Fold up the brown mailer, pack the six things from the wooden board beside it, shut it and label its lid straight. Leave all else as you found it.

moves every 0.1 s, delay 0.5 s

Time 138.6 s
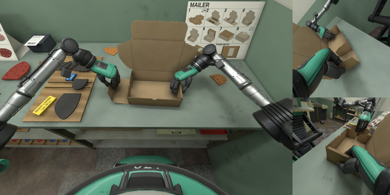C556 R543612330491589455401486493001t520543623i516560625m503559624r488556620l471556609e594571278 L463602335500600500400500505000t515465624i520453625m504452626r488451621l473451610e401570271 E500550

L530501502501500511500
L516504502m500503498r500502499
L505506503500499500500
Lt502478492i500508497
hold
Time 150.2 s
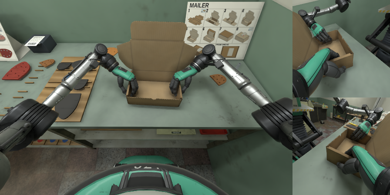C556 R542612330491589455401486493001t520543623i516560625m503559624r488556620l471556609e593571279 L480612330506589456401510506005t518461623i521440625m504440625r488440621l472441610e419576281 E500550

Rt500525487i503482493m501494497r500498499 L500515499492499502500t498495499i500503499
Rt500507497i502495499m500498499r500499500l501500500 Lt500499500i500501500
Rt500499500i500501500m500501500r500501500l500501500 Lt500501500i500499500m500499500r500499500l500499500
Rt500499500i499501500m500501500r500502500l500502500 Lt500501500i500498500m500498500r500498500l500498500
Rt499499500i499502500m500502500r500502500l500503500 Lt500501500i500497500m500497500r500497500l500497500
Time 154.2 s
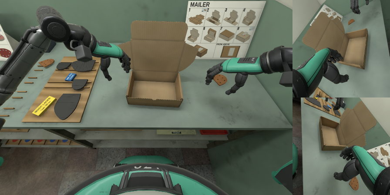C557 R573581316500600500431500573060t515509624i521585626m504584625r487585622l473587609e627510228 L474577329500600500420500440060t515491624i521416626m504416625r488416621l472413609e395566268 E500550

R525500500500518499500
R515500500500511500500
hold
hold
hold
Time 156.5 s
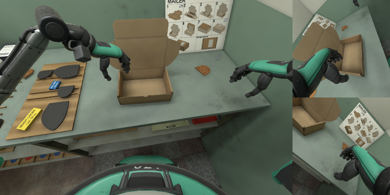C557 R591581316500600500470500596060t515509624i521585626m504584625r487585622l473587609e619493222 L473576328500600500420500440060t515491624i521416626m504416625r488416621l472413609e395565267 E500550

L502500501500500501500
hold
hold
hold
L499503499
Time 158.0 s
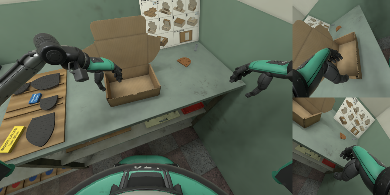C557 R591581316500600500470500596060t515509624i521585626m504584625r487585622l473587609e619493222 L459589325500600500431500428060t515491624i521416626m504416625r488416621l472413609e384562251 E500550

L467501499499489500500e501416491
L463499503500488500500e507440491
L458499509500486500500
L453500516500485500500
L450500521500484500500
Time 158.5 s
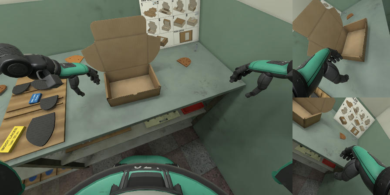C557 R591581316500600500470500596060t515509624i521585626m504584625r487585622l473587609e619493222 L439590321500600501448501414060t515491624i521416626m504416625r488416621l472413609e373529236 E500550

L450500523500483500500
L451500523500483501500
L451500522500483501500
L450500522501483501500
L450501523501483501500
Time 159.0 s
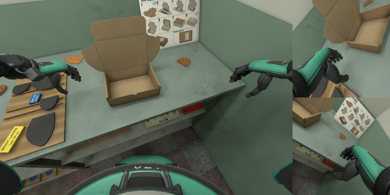C557 R591581316500600500470500596060t515509624i521585626m504584625r487585622l473587609e619493222 L417589327501600501471501404060t515491624i521416626m504416625r488416621l472413609e375511233 E500550

L451502524501483501500
L451503524501483501500
L450503523501483501500
L451504522500484501500
L468503516500489501500
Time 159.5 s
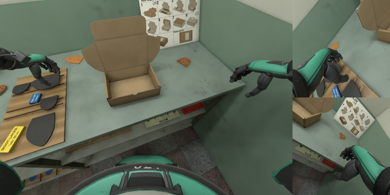C557 R591581316500600500470500596060t515509624i521585626m504584625r487585622l473587609e619493222 L391589339500600501501501400060t515491624i521416626m504416625r488416621l472413609e374518234 E500550

L488502507
hold
hold
hold
hold
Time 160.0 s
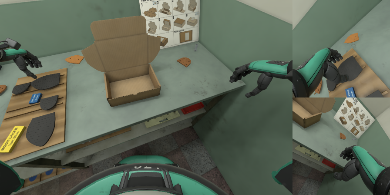C557 R591581316500600500470500596060t515509624i521585626m504584625r487585622l473587609e620493222 L368591349501600501528501404060t515491624i521416626m504416625r488416621l472413609e375546240 E500550

L500500501
L501499501
L501499501
hold
hold
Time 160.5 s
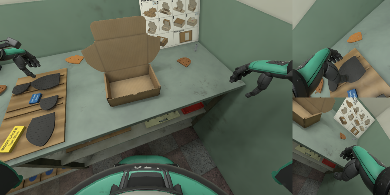C557 R591581316500600500470500596060t515509624i521585626m504584625r487585622l473587609e619493222 L368592350499600502528502404060t515491624i521416626m504416625r488416621l472413609e375546240 E500550

hold
Lt499504500i500495499m500498500r500499500
Lt500517499i500480495m500487498r499493500l500498499
Lt499531494i500466489m500476495r499481497l499490496
Lt500537485i500466486m500462486r500468491l499479490
Lt501529483i500476487m500467485r501467488l498471482
Lt500515487i500487491r500473486l499477483
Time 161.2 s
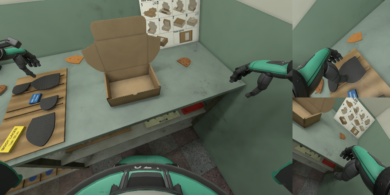C557 R591581316500600500470500596060t515509624i521585626m504584625r487585622l473587609e619493222 L368591350499600502528502404060t515491624i521416626m504416625r488416621l472413609e376546241 E500550

Lr500486491
Ll499492491
L500500500t500499501i500501501m500502501r500502502l501500501
L499507501500499500500t500493507i500507507m500508507r500508507l502507507
L498516501t500488510i500512510m500512510r500512510l502510510
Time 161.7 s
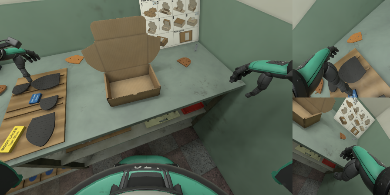C557 R591581316500600500470500596060t515509624i521585626m504584625r487585622l473587609e619493222 L368591350499600502528502404096t515534610i521374610m504374611r488379611l470386595e376546241 E500550

L498522502t500489509i500513510m500512510r500512509l501508507
L498523502500499500500t500491505i500507505m500506504r500506504
L499522502i500505503m500505502r500504502
L499523501t500499501m500502500r500502501
L499523500t500497501i500509503m500506502
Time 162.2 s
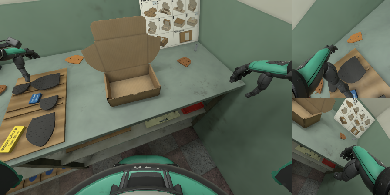C557 R591581316500600500470500596060t515509624i521585626m504584625r487585622l473587609e619493222 L368593350499600502529502404096t515532611i521374611m504375613r487375610l471382591e376548241 E500550

L499522500t500504498i500501501m500501501
L500524500t500499500
L501526500t500489504i500503501m500501500
L500519499t500501500i500499500m500499500
L500508500t500502499i500498499
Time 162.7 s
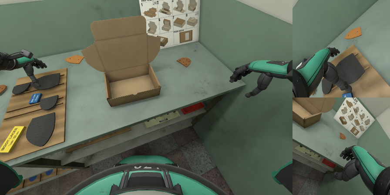C557 R591581316500600500470500596060t515509624i521585626m504584625r487585622l473587609e619493222 L367605351499600501530501405096t515521618i521386619m504385620r488385617l472388597e378554242 E500550

Lt500501499i500498499m500499500
Lt500494502i500502501m500501501
Lt501495502i500505502r500507504l500506505
L500501499t501490504i500507503m500503502l500507505
L500497499t501484505i500508503m500504502
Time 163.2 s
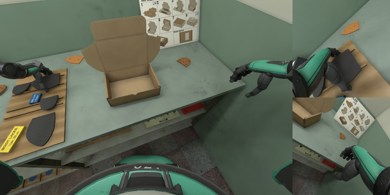C557 R591581316500600500470500596060t515509624i521585626m504584625r487585622l473587609e619493222 L367615351499600502530502405096t515519619i521388621m504387621r488385617l472388597e379558243 E500550

L499496500t500484504
Lt500487503i500505502m500504501r500502501l500501501
Li500507502m500503501
Li499509503m500503501r500502501
Li499510503r500502500l500502501
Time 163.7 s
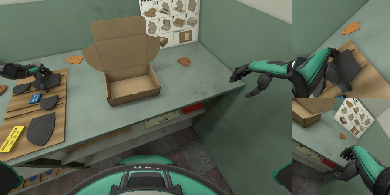C557 R591581316500600500470500596060t515509624i521585626m504584625r487585622l473587609e619493222 L367614351499600502530502405096t515516620i521392622m504387621r488391620l472394601e379557243 E500550

L500499500t501491502m500502501
Lt501490503i500510503
Lr500501500
Lt501489503
hold
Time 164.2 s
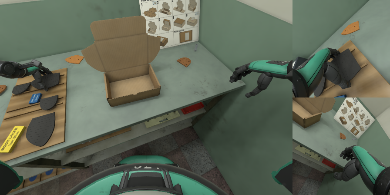C557 R591581316500600500470500596060t515509624i521585626m504584625r487585622l473587609e619493222 L367614351499600501530502405096t514510622i521393623m504393623r488395622l472397603e379557243 E500550

hold
Lt501488502i499511503m500502501r500502500l500501501
hold
Lt501485503i499516504m500509501r500503501l500502501
Lt500481505i499517504m500509501r500503501l500505503
hold
Lt500478505i499515503m500505501r500501500
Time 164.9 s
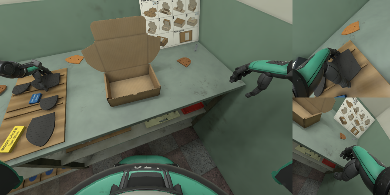C557 R591581316500600500470500596060t515509624i521585626m504584625r487585622l473587609e619493222 L367614351499600501530502405096t515510623i521394624m504394624r488396621l472397603e379557243 E500550

hold
Lt500479505i500514503
hold
hold
L500499500
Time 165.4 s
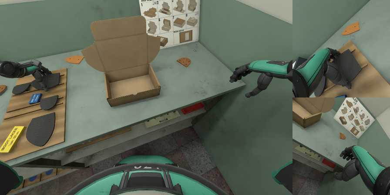C557 R591581316500600500470500596060t515509624i521585626m504584625r487585622l473587609e619493222 L367613351499600501530502405096t515513623i521396624m504397625r488398622l472403606e379557243 E500550

L500496500
L500492500
L500487500
L500480499
L500473499
L500466500
L500465500
L500476500
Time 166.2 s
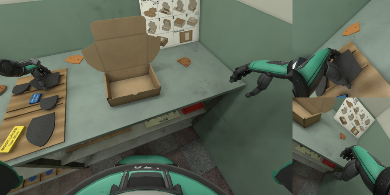C557 R591581316500600500470500596060t515509624i521585626m504584625r487585622l473587609e619493222 L367610351499600501530502405096t515513623i521396624m504397625r488398622l472403606e379555242 E500550

L500490500
hold
hold
L520494493
L540487485
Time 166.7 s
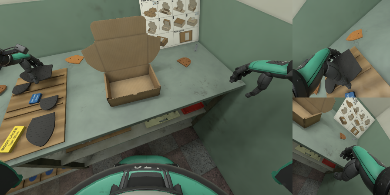C557 R591581316500600500470500596060t515509624i521585626m504584625r487585622l473587609e619493222 L367596351499600502530502405096t515512623i521396624m504397625r488398622l472403606e376550242 E500550

L551484480500501500500
L552486480i499514503m501504500r500502501
L552491480499501499500
L551496480499501499500
L551499480
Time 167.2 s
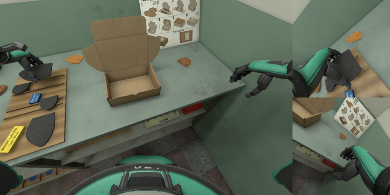C557 R591581316500600500470500596060t515509624i521585626m504584625r487585622l473587609e620493222 L374593348499600502530502405096t515512623i521396624m504397625r488398622l472403606e375545239 E500550

L552499481500502499500e501517500
L553499481499502499500e504536505
L552499481498502499500
L552499482497501499500
L551499485
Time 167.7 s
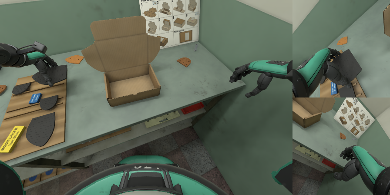C557 R591581316500600500470500596060t515509624i521585626m504584625r487585622l473587609e619493222 L400589338499600502529502404096t515512623i521396624m504397625r488398622l472403606e373532236 E500550

L552500494499501500500
L554500504500502500500
L555499510
L554498513500502500500
L553499514
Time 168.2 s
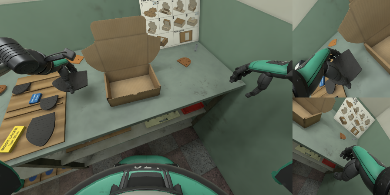C557 R591581316500600500470500596060t515509624i521585626m504584625r487585622l473587609e619493222 L427589329500600499527499404096t515512623i521396624m504397625r488398622l472403606e378553242 E500550

L553499514501501500500
L553499513502501500500
L553499513e541506533
L552501513501501500500
L549506513501501500500
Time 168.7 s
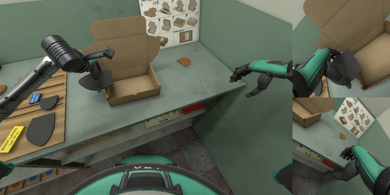C557 R591581316500600500470500596060t515509624i521585626m504584625r487585622l473587609e619493222 L455589334500600499524499403096t515512623i521396624m504397625r488398622l472403606e396572263 E500550

L534523510501501500500
L516541507
L503552503
L499552501e494512484
L498541500
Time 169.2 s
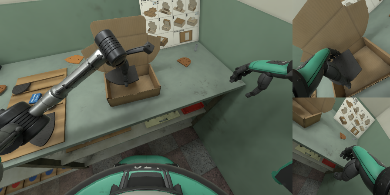C557 R591581316500600500470500596060t515509624i521585626m504584625r487585622l473587609e619493222 L482590341500600501523501403096t515512623i521396624m504397625r488398622l472403606e418576279 E500550

L499525500t500481504m499505500r501502500
L499511499
L499504499
hold
hold
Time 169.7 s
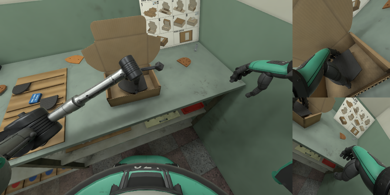C557 R591581316500600500470500596060t515509624i521585626m504584625r487585622l473587609e619493222 L486612343499600501522501403096t515512623i521396624m504397625r488398622l472403606e420581274 E500550

hold
hold
L499500499
hold
hold
hold
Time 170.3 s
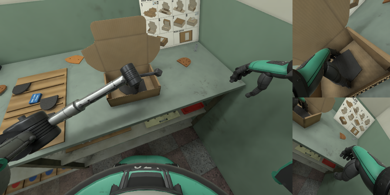C557 R591581316500600500470500596060t515509624i521585626m504584625r487585622l473587609e619493222 L486615343499600502522502403096t515512623i521396624m504397624r488398622l472403606e420582273 E500550

Lt500491503i500507502m500502501r500501500
Lt500501500i500501500m500501500r500501500
Li500499500m500499500r500499500l500499500
L500501500t500501499i500498500m500498500r500498500l500498499
Lt500501499i500498500m500497500r500497500l500498499
Lt500502498i500498499m500496500r500497500l500497499
Lt500506496i500493496m500489496r500492497l500492495
Lt500504498i500494497m500490496
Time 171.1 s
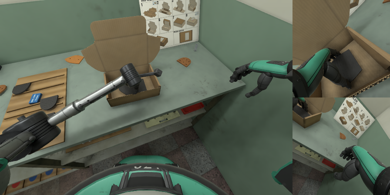C557 R591581316500600500470500596060t515509624i521585626m504584625r487585622l473587609e619493222 L486615343499600502522502403096t515515622i521395624m504396624r488398622l472403606e419582273 E500550

Lt501501500r500495497l500493496
Lt500499501i500500499m500501500l500494496
Li500501500r500499499
Lm500502501
hold
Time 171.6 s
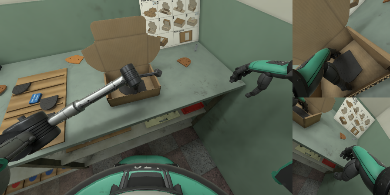C557 R591581316500600500470500596060t515509624i521585626m504584625r487585622l473587609e619493222 L486616343499600502523502403096t515519619i521388621m504387621r488390620l472396602e419582273 E500550

Ll499498498
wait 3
Ll500498498
L500499500
hold
Ll499495497
hold
Ll499497498
L500496500l499499499
L500479500
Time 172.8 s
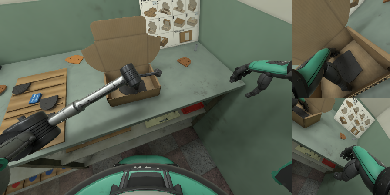C557 R591581316500600500470500596060t515509624i521585626m504584625r487585622l473587609e619493222 L486615343500600501523502403096t515518620i521388621m504387622r488388618l473395602e419582273 E500550

L500459500
L500448500
L498449499e502485516
L486458494e492486509
L472471490500499500500e479491497
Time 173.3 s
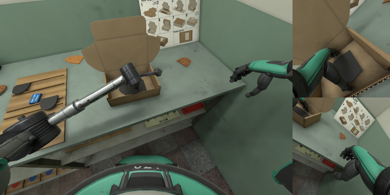C557 R591581316500600500470500596060t515509624i521585626m504584625r487585622l473587609e619493222 L486612343500600501523502403096t515518620i521388621m504387622r488388618l472391599e420582274 E500550

L459485487499498500500e469495485
L452495486499498500500e463496477
L449500486499498500500e459494471
L449501486499498500500e459491468
L450500487499497500500e461486466
